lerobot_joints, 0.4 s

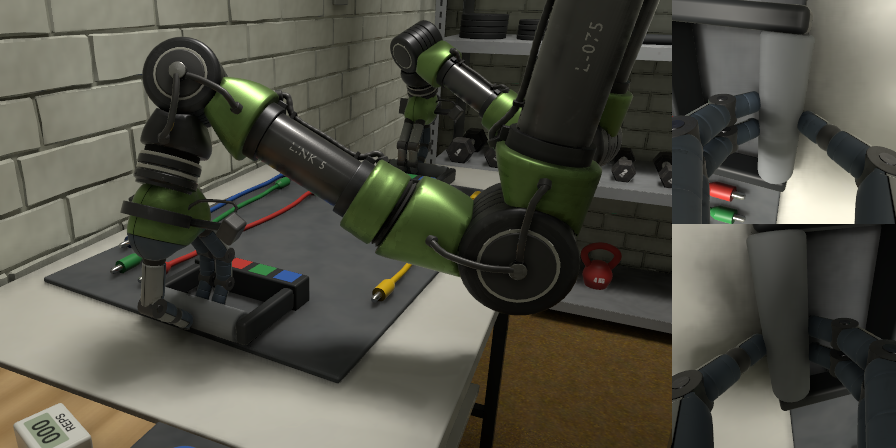R joints 13 4 114 -28 -109 -114, 455 -326 31, 0 22 -98, 0 98 22, 26, tips 0 -20 144, 12 24 146, -12 24 146. L joints 15 2 117 -28 -109 -116, 439 337 36, 0 -22 -98, -1 98 -22, 25, tips 0 18 142, 12 -24 146, -12 -24 146. Torso joints 588. Base. Camera 34 751 349, 45 -81 -36, -87 -49 1
{"right_j1.pos": 12.7, "right_j2.pos": 3.7, "right_j3.pos": 114.3, "right_j4.pos": -28.4, "right_j5.pos": -108.9, "right_j6.pos": -114.4, "right_grip.pos": 21, "right_thumb_x.pos": 0.0, "right_thumb_y.pos": -20.0, "right_thumb_z.pos": 143.9, "right_index_x.pos": 11.5, "right_index_y.pos": 23.6, "right_index_z.pos": 146.0, "right_middle_x.pos": -11.5, "right_middle_y.pos": 23.6, "right_middle_z.pos": 146.2, "left_j1.pos": 14.9, "left_j2.pos": 2.1, "left_j3.pos": 117.0, "left_j4.pos": -28.1, "left_j5.pos": -109.1, "left_j6.pos": -116.2, "left_grip.pos": 20, "left_thumb_x.pos": 0.0, "left_thumb_y.pos": 18.0, "left_thumb_z.pos": 142.1, "left_index_x.pos": 11.5, "left_index_y.pos": -24.2, "left_index_z.pos": 146.1, "left_middle_x.pos": -11.5, "left_middle_y.pos": -24.1, "left_middle_z.pos": 146.2, "t1.pos": 587.9, "forward.pos": 0.0, "left.pos": 0.0, "turn_left.pos": 0.0}

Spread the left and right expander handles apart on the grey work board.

{"right_j1.pos": 12.9, "right_j2.pos": 3.5, "right_j3.pos": 114.6, "right_j4.pos": -27.9, "right_j5.pos": -108.8, "right_j6.pos": -114.2, "right_grip.pos": 26, "right_thumb_x.pos": 0.0, "right_thumb_y.pos": -24.2, "right_thumb_z.pos": 144.5, "right_index_x.pos": 11.5, "right_index_y.pos": 27.3, "right_index_z.pos": 146.4, "right_middle_x.pos": -11.5, "right_middle_y.pos": 27.3, "right_middle_z.pos": 146.6, "left_j1.pos": 14.8, "left_j2.pos": 3.4, "left_j3.pos": 119.8, "left_j4.pos": -28.9, "left_j5.pos": -112.2, "left_j6.pos": -118.2, "left_grip.pos": 25, "left_thumb_x.pos": 0.0, "left_thumb_y.pos": 22.0, "left_thumb_z.pos": 142.9, "left_index_x.pos": 11.5, "left_index_y.pos": -28.0, "left_index_z.pos": 146.6, "left_middle_x.pos": -11.5, "left_middle_y.pos": -28.3, "left_middle_z.pos": 146.5, "t1.pos": 587.8, "forward.pos": 0.1, "left.pos": 0.1, "turn_left.pos": 0.0}
